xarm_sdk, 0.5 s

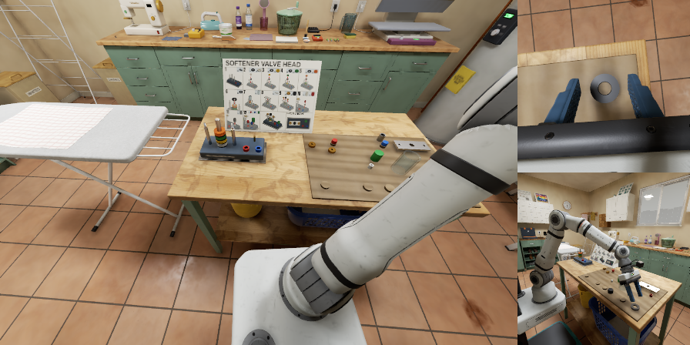R 300 -567 79, -8 -49 -87, -99 14 1, 54. Base. Camera 0 147 527, 63 -3 -77, -5 -100 0
arm.set_servo_cartesian([299.5, -567.2, 78.8, 179.5, -30.0, -97.8])
arm.set_gripper_position(415)
base.move(0.0, 0.0, 0.0)

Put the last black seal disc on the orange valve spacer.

arm.set_servo_cartesian([300.7, -567.6, 29.6, 179.5, -30.0, -97.8])
